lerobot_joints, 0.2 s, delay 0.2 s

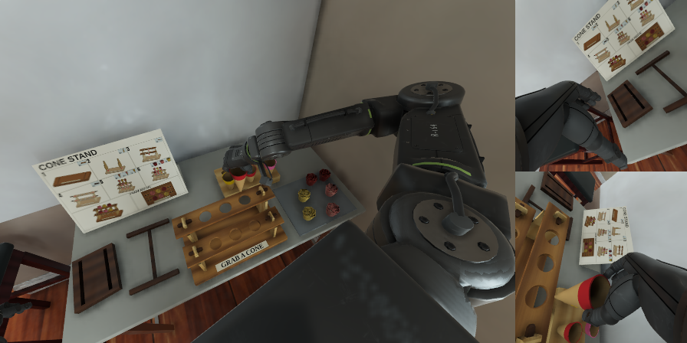R joints 83 70 -102 131 44 -48 23, 452 -205 310, 24 -21 -95, 66 75 0, 32, tips 13 8 105, 13 69 106, 5 37 57, -8 35 51, -18 34 46. L joints -32 56 19 134 40 -65 30, 376 349 262, 0 0 -100, -100 0 0, 81, tips 13 10 103, 18 -89 104, 3 -89 105, -11 -90 102, -24 -88 86. Torso joints 931. Base. Head -34 52. Camera 115 -42 774, 51 -35 -78, -57 -82 0
{"right_j1.pos": 83.2, "right_j2.pos": 70.0, "right_j3.pos": -101.8, "right_j4.pos": 131.3, "right_j5.pos": 43.8, "right_j6.pos": -48.4, "right_j7.pos": 23.5, "right_grip.pos": 40, "right_thumb_x.pos": 12.6, "right_thumb_y.pos": 8.3, "right_thumb_z.pos": 104.6, "right_index_x.pos": 12.8, "right_index_y.pos": 69.2, "right_index_z.pos": 105.6, "right_middle_x.pos": 5.4, "right_middle_y.pos": 36.7, "right_middle_z.pos": 57.5, "right_ring_x.pos": -8.1, "right_ring_y.pos": 34.9, "right_ring_z.pos": 51.0, "right_little_x.pos": -17.7, "right_little_y.pos": 33.8, "right_little_z.pos": 46.5, "left_j1.pos": -31.9, "left_j2.pos": 56.1, "left_j3.pos": 18.7, "left_j4.pos": 133.7, "left_j5.pos": 40.3, "left_j6.pos": -64.5, "left_j7.pos": 29.5, "left_grip.pos": 100, "left_thumb_x.pos": 12.6, "left_thumb_y.pos": 10.3, "left_thumb_z.pos": 103.3, "left_index_x.pos": 17.7, "left_index_y.pos": -89.0, "left_index_z.pos": 104.3, "left_middle_x.pos": 3.4, "left_middle_y.pos": -89.5, "left_middle_z.pos": 105.3, "left_ring_x.pos": -10.6, "left_ring_y.pos": -90.1, "left_ring_z.pos": 102.1, "left_little_x.pos": -23.7, "left_little_y.pos": -87.8, "left_little_z.pos": 85.8, "t1.pos": 930.7, "forward.pos": 0.0, "left.pos": 0.0, "turn_left.pos": 0.0, "pan.pos": -34.5, "tilt.pos": 51.5}

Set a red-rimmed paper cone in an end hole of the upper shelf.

{"right_j1.pos": 75.2, "right_j2.pos": 69.6, "right_j3.pos": -106.5, "right_j4.pos": 131.2, "right_j5.pos": 30.1, "right_j6.pos": -43.3, "right_j7.pos": 28.6, "right_grip.pos": 22, "right_thumb_x.pos": 12.6, "right_thumb_y.pos": 12.7, "right_thumb_z.pos": 104.6, "right_index_x.pos": 12.9, "right_index_y.pos": 65.5, "right_index_z.pos": 105.5, "right_middle_x.pos": 5.4, "right_middle_y.pos": 36.7, "right_middle_z.pos": 57.4, "right_ring_x.pos": -8.1, "right_ring_y.pos": 34.9, "right_ring_z.pos": 50.8, "right_little_x.pos": -17.5, "right_little_y.pos": 33.9, "right_little_z.pos": 46.5, "left_j1.pos": -31.7, "left_j2.pos": 56.1, "left_j3.pos": 18.5, "left_j4.pos": 133.6, "left_j5.pos": 40.2, "left_j6.pos": -64.5, "left_j7.pos": 29.6, "left_grip.pos": 100, "left_thumb_x.pos": 12.6, "left_thumb_y.pos": 10.3, "left_thumb_z.pos": 103.3, "left_index_x.pos": 17.8, "left_index_y.pos": -89.0, "left_index_z.pos": 104.3, "left_middle_x.pos": 3.4, "left_middle_y.pos": -89.5, "left_middle_z.pos": 105.3, "left_ring_x.pos": -10.6, "left_ring_y.pos": -90.1, "left_ring_z.pos": 102.1, "left_little_x.pos": -23.7, "left_little_y.pos": -87.8, "left_little_z.pos": 85.8, "t1.pos": 930.8, "forward.pos": 0.0, "left.pos": 0.1, "turn_left.pos": 0.0, "pan.pos": -34.3, "tilt.pos": 51.6}
